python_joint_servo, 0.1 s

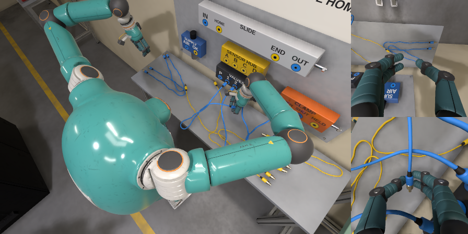R joints 85 54 -82 92 98 -65 15, 487 -130 859, -4 24 -97, 79 60 11, 9, tips 0 -14 145, 12 12 147, -12 13 147. L joints 60 102 -32 130 105 -89 -41, 342 338 1058, 13 0 -99, 0 100 0, 25, tips 0 22 145, 12 -20 147, -12 -20 147. Torso joints 474. Base. Camera 11 -368 1675, 26 44 -86, 72 -68 -13
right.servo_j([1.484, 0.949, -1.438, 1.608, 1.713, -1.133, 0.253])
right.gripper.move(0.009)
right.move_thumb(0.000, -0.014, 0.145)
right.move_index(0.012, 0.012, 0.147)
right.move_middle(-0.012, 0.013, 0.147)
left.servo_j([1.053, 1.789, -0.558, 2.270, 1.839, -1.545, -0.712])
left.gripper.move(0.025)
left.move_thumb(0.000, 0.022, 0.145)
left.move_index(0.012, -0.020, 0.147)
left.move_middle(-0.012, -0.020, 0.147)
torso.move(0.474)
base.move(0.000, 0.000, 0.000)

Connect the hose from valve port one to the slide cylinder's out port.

right.gripper.move(0.000)
right.move_thumb(0.000, 0.010, 0.132)
right.move_index(0.012, -0.007, 0.137)
right.move_middle(-0.012, -0.006, 0.137)
left.move_thumb(0.000, 0.021, 0.146)
left.move_index(0.012, -0.021, 0.147)
left.move_middle(-0.012, -0.020, 0.146)
